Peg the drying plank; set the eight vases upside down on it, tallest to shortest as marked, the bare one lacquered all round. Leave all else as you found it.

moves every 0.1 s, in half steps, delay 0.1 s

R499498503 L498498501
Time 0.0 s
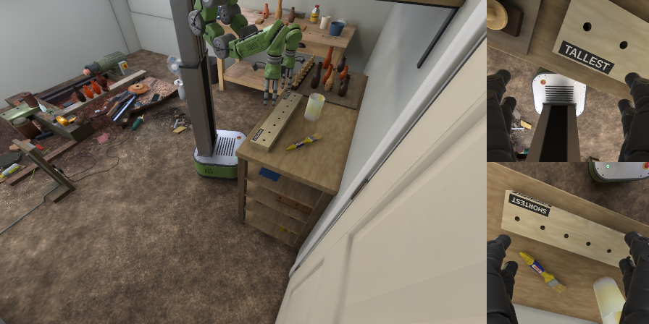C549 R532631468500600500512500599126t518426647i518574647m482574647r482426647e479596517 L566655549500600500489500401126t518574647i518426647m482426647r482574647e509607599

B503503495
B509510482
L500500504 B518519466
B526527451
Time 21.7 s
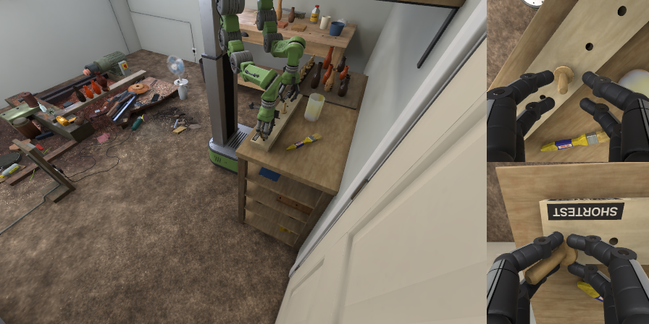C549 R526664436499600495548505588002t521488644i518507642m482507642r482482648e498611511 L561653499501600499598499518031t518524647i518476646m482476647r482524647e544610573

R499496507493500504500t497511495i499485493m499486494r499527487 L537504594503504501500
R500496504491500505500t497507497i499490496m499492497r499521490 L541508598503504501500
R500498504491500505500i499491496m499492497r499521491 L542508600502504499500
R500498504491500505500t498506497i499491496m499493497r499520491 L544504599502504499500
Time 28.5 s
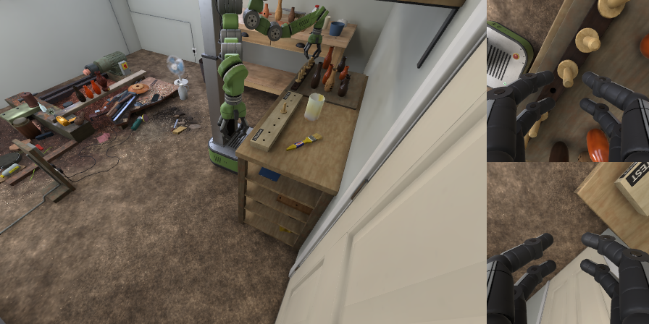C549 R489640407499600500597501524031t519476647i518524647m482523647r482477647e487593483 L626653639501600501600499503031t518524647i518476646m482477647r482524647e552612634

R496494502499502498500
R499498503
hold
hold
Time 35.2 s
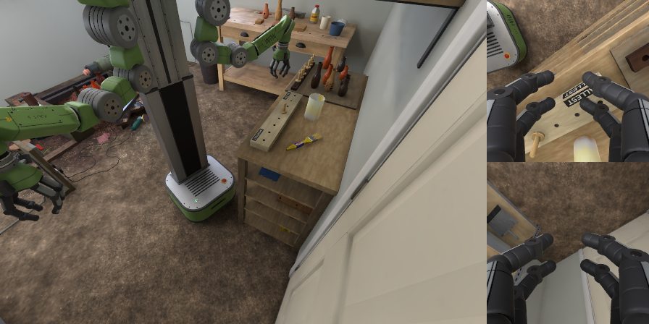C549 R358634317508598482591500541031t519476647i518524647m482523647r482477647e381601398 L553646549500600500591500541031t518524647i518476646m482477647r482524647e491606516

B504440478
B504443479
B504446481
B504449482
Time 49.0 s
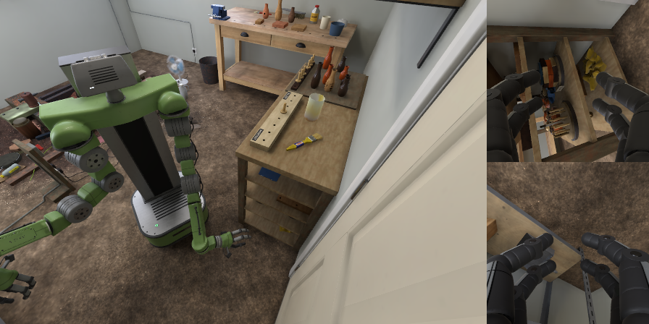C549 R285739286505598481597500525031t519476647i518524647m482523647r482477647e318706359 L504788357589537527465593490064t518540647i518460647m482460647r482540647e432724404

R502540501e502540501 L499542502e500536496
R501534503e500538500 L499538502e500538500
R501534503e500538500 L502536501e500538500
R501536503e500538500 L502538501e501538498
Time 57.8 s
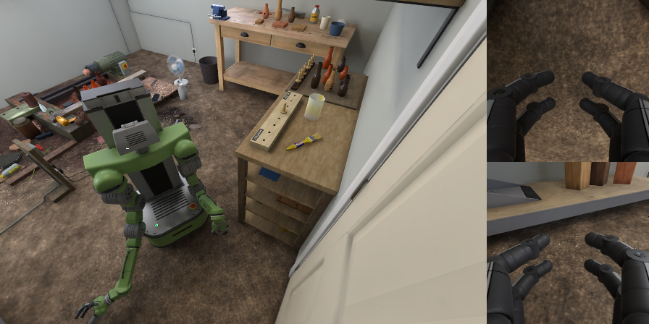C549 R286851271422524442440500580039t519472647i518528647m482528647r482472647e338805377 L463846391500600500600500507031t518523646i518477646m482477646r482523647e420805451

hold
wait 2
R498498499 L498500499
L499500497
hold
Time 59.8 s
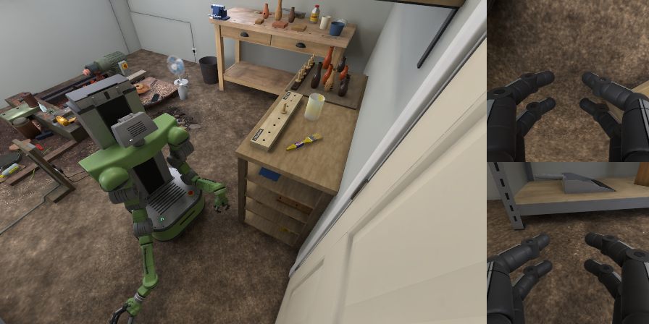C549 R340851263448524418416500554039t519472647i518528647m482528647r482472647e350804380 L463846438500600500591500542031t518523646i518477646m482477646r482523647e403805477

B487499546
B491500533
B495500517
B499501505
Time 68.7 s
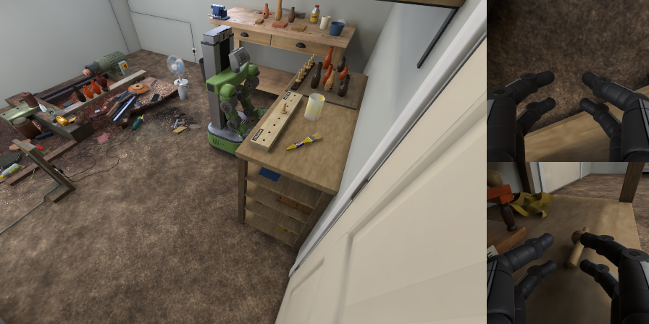C549 R564858500488521403401500512028t519477646i518522646m482522646r482478646e515798585 L587846657500600500585500553031t518523646i518477646m482477646r482523647e520804690

R490504483
R491504484t500499500i500501500
R491502484
R492500486
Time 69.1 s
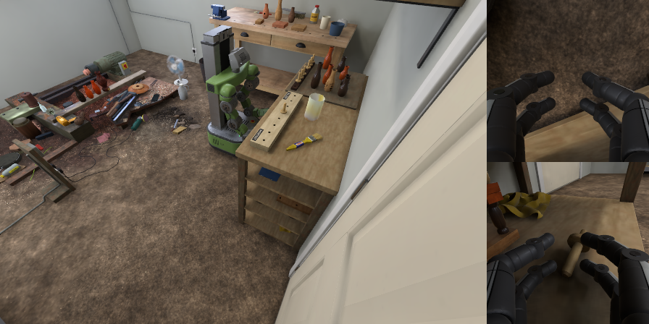C549 R562860496488521403401500512029t519477647i518523647m482522647r482478647e515799583 L587846657500600500585500553031t518523646i518477646m482477646r482523647e520804690

R492500486
R493500488
R496500493
hold
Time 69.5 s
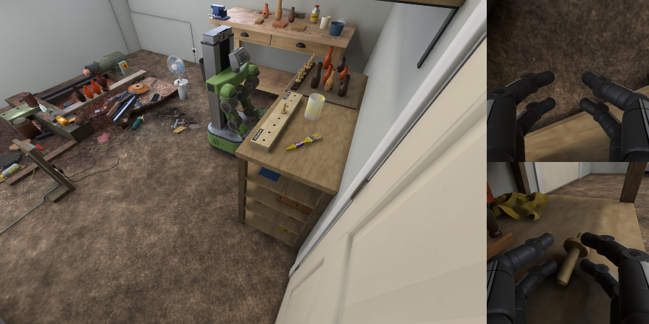C549 R560860493488521403401501512030t519477647i518523647m482523647r482478647e515799581 L587846657500600500585500553031t518523646i518477646m482477646r482523647e520804690

hold
R500500500
R500502500
hold
hold
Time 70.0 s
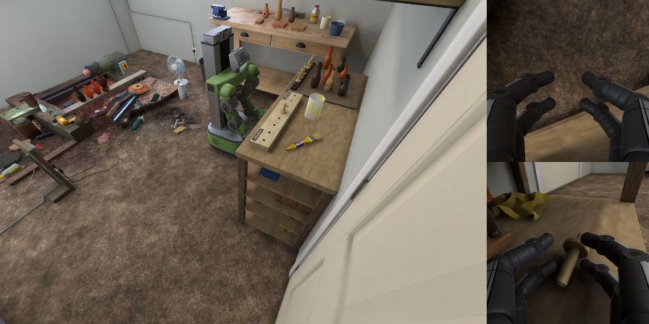C549 R560861493488521403401501512030t519477647i518523647m482523647r482478647e515799581 L587846657500600500585500553031t518523646i518477646m482477646r482523647e520804690

Rt500504500i500497500m500497500r500503500
Rt500506500i500495500m500495500r500505500
Rt500506500i500495500m500495500r500505500
Rt500506500i500495500m500495500r500505500
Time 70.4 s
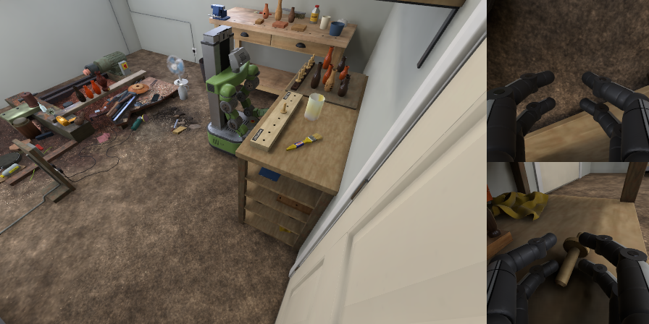C549 R560861493488521403401501512022t519481647i518520647m482519647r482481647e515799581 L587846657500600500585500553031t518523646i518477646m482477646r482523647e520804690

Rt500506500i500495500m500495500r500505500
Rt500506500i500495500m500495500r500505500
Rt500506500i500495500m500494500r500506500
Rt500506500i500495500m500494500r500506500
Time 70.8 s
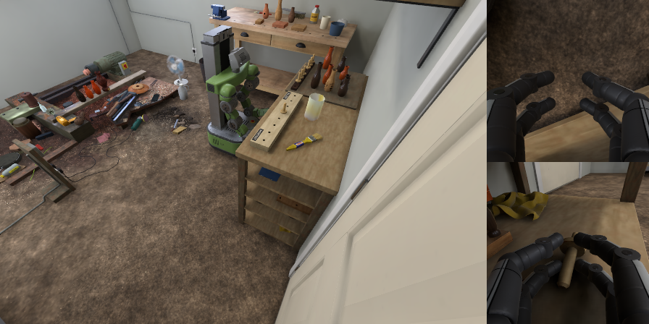C549 R560861493488521403401501512009t519489647i518514647m482515647r482486647e515799581 L587846657500600500585500553031t518523646i518477646m482477646r482523647e520804690

Rt500506500i500495500m500499500r500501500
Ri500495500m500499499r500500499
Ri500495500
Ri500497500m500496499r500503499
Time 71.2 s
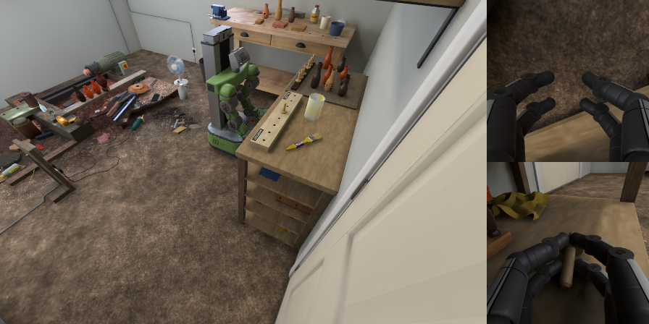C549 R560861493488521403401501512000t519495647i518509647m482514648r482486647e515799581 L587846657500600500585500553031t518523646i518477646m482477646r482523647e520804690

Rt500505498i500495497m500491497r500509497
Rt500508496i500490495m500487495r500513495
Rt500504497i500496497m500492497r500508497
Rt500503498i500496498m500493497r500507498
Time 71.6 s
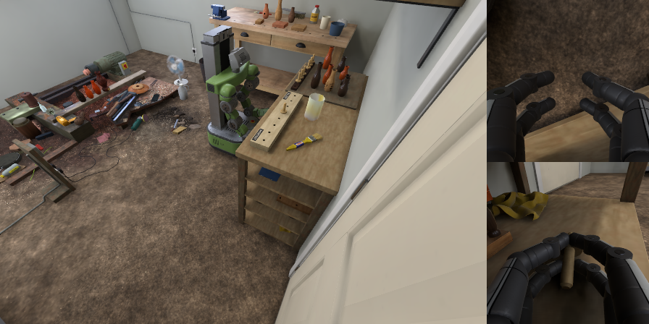C549 R560861493488521403401501512000t519496647i518508646m482513647r482487647e515799581 L587846657500600500585500553031t518523646i518477646m482477646r482523647e520804690

hold
hold
hold
hold
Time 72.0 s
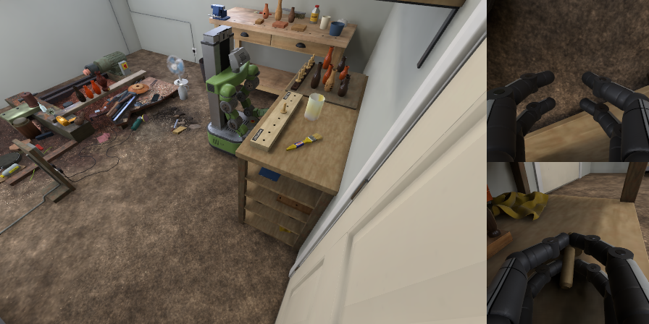C549 R560861493488521403401501512000t519496646i518508646m482513647r482487647e515799581 L587846657500600500585500553031t518523646i518477646m482477646r482523647e520804690

hold
R500494500i500496499
R500488500t500503499
R498488501
R497488502i500496498
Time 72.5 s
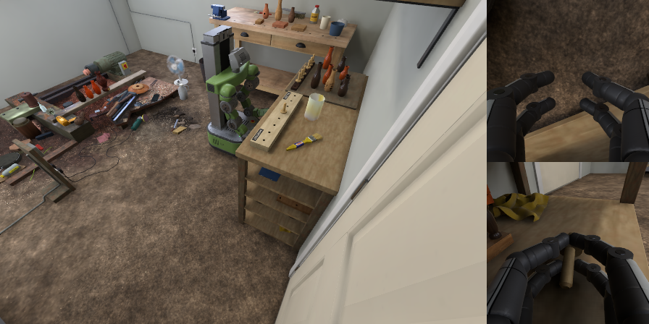C549 R560859493488521403401501512000t519495646i518508647m482513647r482487647e514799581 L587846657500600500585500553031t518523646i518477646m482477646r482523647e520804690

R491488505
R489488509
R489490509t500502498i500497498
R490492506
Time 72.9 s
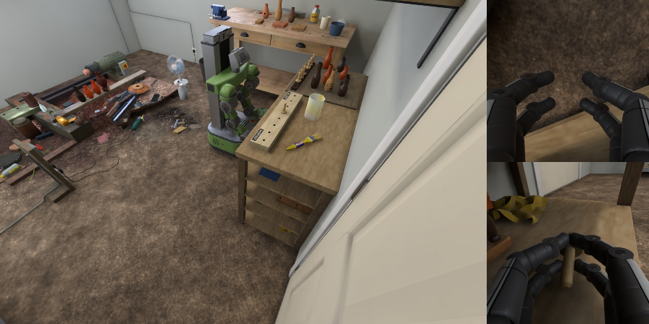C549 R559857494488521403401501512000t519495646i518508646m482513647r482487647e510800584 L587846657500600500585500553031t518523646i518477646m482477646r482523647e520804690

hold
hold
hold
R498498501
hold
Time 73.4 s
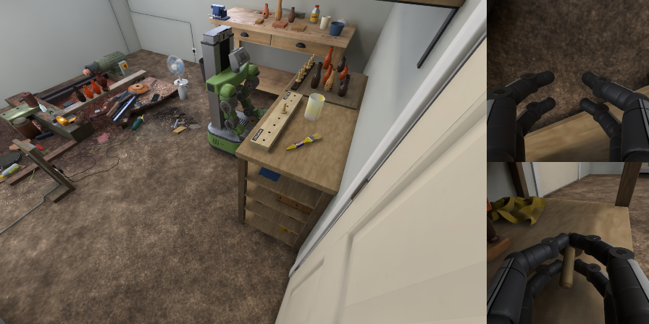C549 R558857494488521403401501512000t519495646i518508646m482513647r482487647e508801585 L587846657500600500585500553031t518523646i518477646m482477646r482523647e520804690

hold
R487500505500504500500 L501498502
R470498512500510500500 L502496503500502500500
R460498515500514500500 L503496505
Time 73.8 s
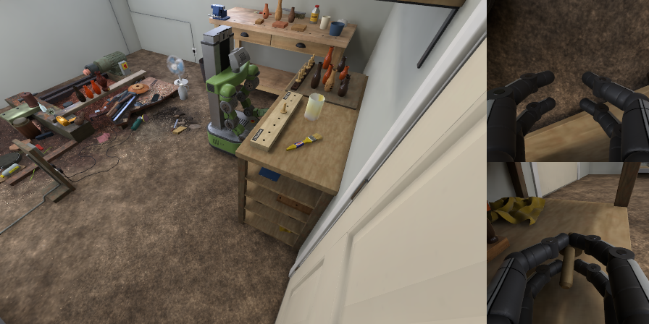C549 R556857495487521403401501513000t519495646i518508646m482513647r482487647e507801585 L587846657500600500585500553031t518523646i518477646m482477646r482523647e520804689

R453498515500516500500 L503498505
R445498508500518500500 L503496505500502500500
R438496500498520501500 L503494505
R433496492498520501500 L504494507500504500500
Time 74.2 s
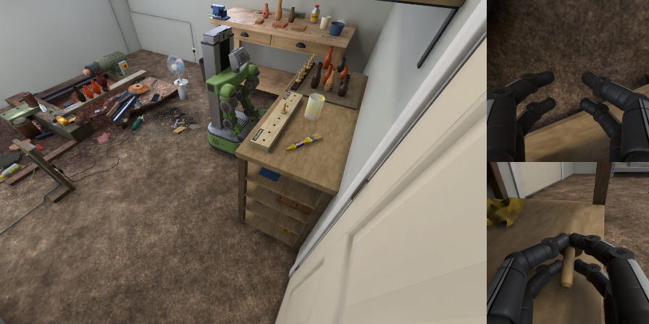C549 R546857498476522405403500524000t519495646i518508646m482513647r482487647e503802587 L587846658500600500585500552031t518523646i518477646m482477646r482523647e521804689

R428498483500520500500 L505494509500504500500
R425498478500518500500 L506494510500504500500
R425496473500516500500 L506494510500504500500
R425496469500514500500 L507492512500504500500
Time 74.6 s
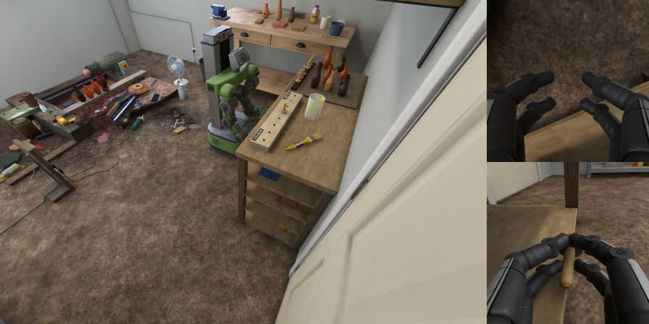C549 R530856495463521410407500538000t519495646i518508646m482513647r482487647e498803587 L589844660499600500587500550031t518523646i518477646m482477646r482523647e521803689

R427494463500512500500 L508490514500504500500
R425494457500510500500 L510490513500506500500
R425494453502508499500 L510490513499506498500
R427496452502506499500 L509490516500506500500
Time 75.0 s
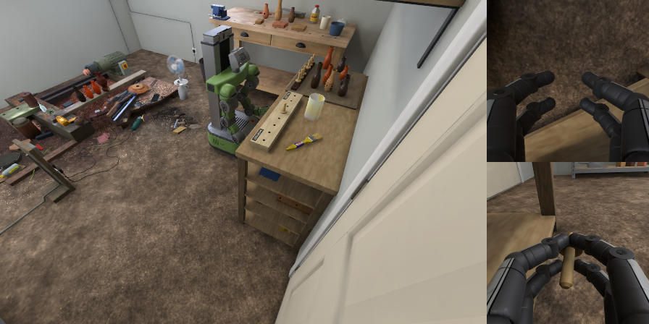C549 R513855486455522414411500546000t519495646i518508646m482513647r482487647e492803586 L590843663499600500589501546031t518523646i518477646m482477646r482523647e522802689

R427494452502506499500 L509490516502506499500
R429492455500508496500 L510490517502506499500
R435490461498510492500 L513488518500506500500
R449488474495512487500 L513488518500506500500
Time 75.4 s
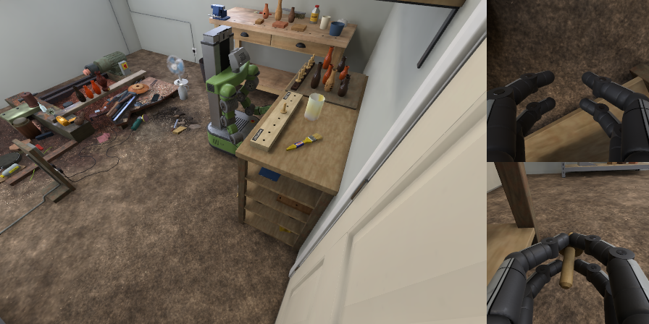C549 R497855476450524417414501551000t519495646i518508646m482513647r482487647e488803583 L593841666500600500591500542031t518523646i518477646m482477646r482523647e523801688

R465486487493514483500 L513488518500508500500
R473486497492518477500 L510488517500508500500
R476484502490522474500 L510488517500508500500
R477482504490522474500 L513488518500506500500
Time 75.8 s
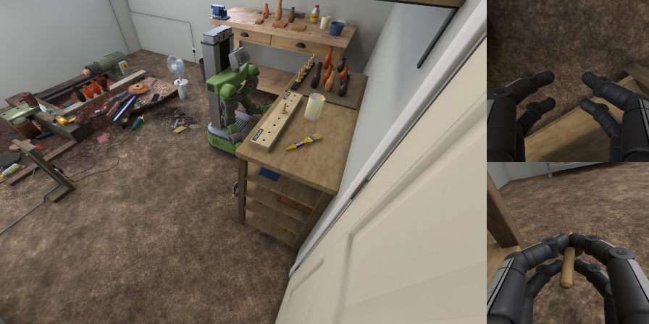C549 R488852472445527421421514560000t519495646i518508646m482513647r482487647e487803582 L595838670499600500593501537031t518523646i518477646m482477646r482523647e524799688

R480484505489522472500 L513488518499506498500
R481486506491522471500 L511488519501508497500
R482486505491522471500 L511488519502508499500
R482486505489522472500 L513488518500506500500
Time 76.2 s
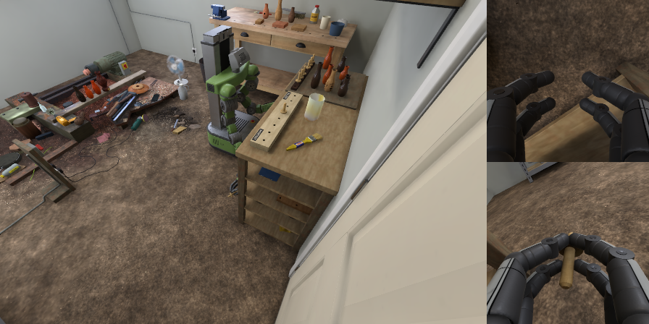C549 R483849474439534428437535570000t519495646i518508646m482513647r482487647e486802582 L598836674500600500595500532031t518523646i518477646m482477646r482523647e526797688

R483486507489522472500 L513488518500506500500
R486488508492522473500 L510488517500508500500
R489488509492522473500 L511488519500508500500
R491490508489522472500t500503499 L513488518500506500500
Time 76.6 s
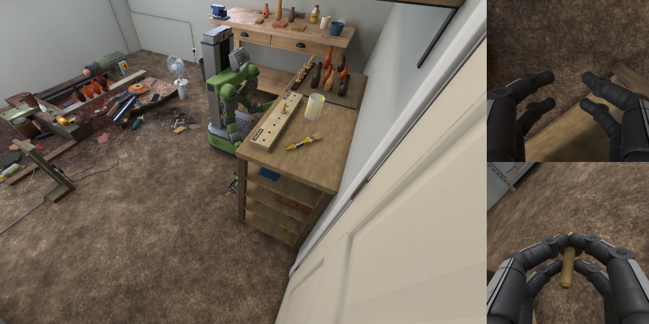C549 R479847475436542436459552575000t519495646i518508646m482513647r482487647e485801582 L600833678500600500596500527031t518523646i518477646m482477646r482523647e528795688

R491488508489522472500 L513488518500506500500
R493490508491522471500 L513488518502508499500
R496490509491522471500 L511488519502508499500
R496488509491522471500 L510488517499506498500
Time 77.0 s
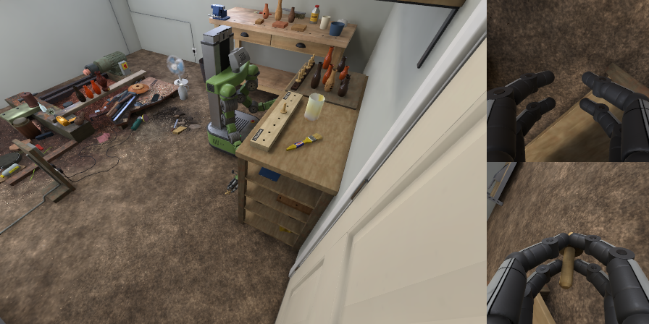C549 R477845477436552443484564575000t519495646i518508646m482513647r482487647e485800582 L603831682500600500598500521031t518523646i518477646m482477646r482523647e531792688

R499488510492522473500 L510488517499506498500
R500490509493522472500 L513488518500508500500
R502488508492522470500 L513488518500508500500
R505486509492520470500 L511488519500506500500
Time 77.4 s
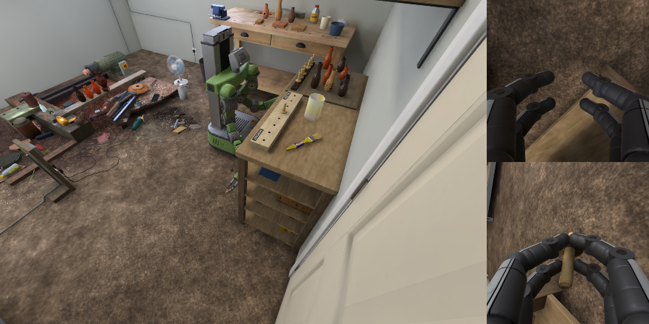C549 R477843479440562450511569571000t519496646i518508646m482513647r482487647e484799581 L606828686500600500599500516031t518523646i518477646m482477646r482523647e533790688

R508488509492520470500 L510490517500506500500
R509486508492522470500 L512490516500506500500
R509486508492522470500 L512490516500506500500
R512484509495520471500 L511488515502506499500
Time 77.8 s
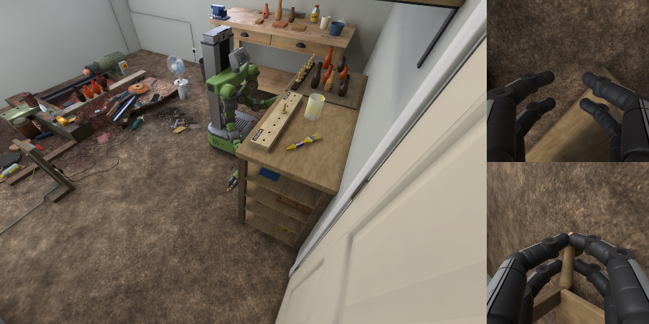C549 R479841482447572455538568563000t519496646i518508646m482513647r482487647e483799581 L608826690500600500599500511031t518523646i518477646m482477646r482523647e535788688

R514482508495520471500 L508490514502506499500
R517480509494520469500 L508492514500506500500
R518480508494520469500 L508492514500504500500
R520478507494520469500 L507492512500504500500
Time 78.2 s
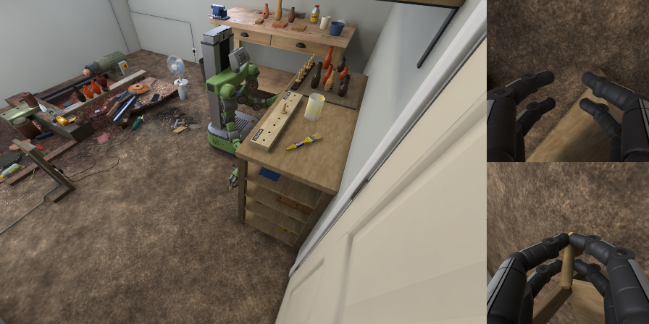C549 R482838484458581458562559552000t519496646i518508646m482513647r482487647e482798581 L610824693500600500600500507031t518523646i518477646m482477646r482523647e538786689

R521476509496518468500 L506492510499504498500
R522474511497518467500 L505492509499504498500
R525470511497518467500 L505494509500504500500
R526468510497518467500 L505494509
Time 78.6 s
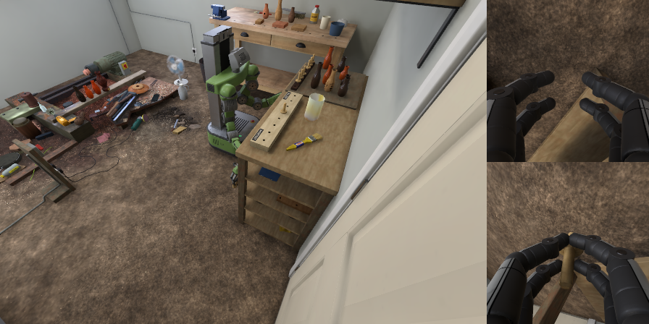C549 R488833486473588460581543540000t519496646i518508646m482513647r482487647e482797581 L612822696500600500600500504031t518523646i518477646m482477646r482523647e539785690

R526466510498516469500 L504496507500502500500
R526468510499514470500t500502499 L503496505
R524470510499514473500 L502496503500502500500
R516476507500510479500 L502496503
